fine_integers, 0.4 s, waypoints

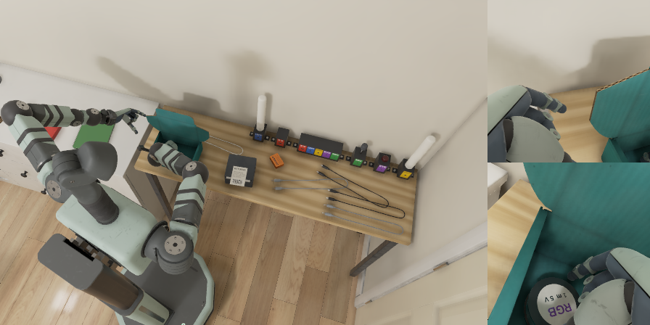R 472 201 18, 4 33 -94, 100 -9 1, 52, tips 13 -6 105, 13 81 105, 5 37 59, -8 34 53. L 483 327 132, 16 -74 -65, -94 -33 14, 60, tips 13 10 103, 13 -89 104, 5 -37 62, -8 -34 56. Base. Camera -71 -525 1495, 40 24 -88, 52 -86 0
47231,20093,1820,-21313,-19556,-3757,5181,1265,-576,10457,1263,8081,10549,535,3650,5902,-811,3367,5256,48276,32696,13170,20175,-13407,8045,6015,1290,1015,10336,1254,-8862,10356,530,-3658,6220,-836,-3366,5578,0,0,0

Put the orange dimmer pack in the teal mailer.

47314,19989,4555,-21312,-19552,-3756,4957,1265,-376,10457,1272,8133,10546,535,3654,6148,-814,3410,5557,48268,32698,13169,20179,-13409,8044,6039,1208,974,10338,1260,-8794,10363,531,-3660,6231,-838,-3366,5587,-5,7,2
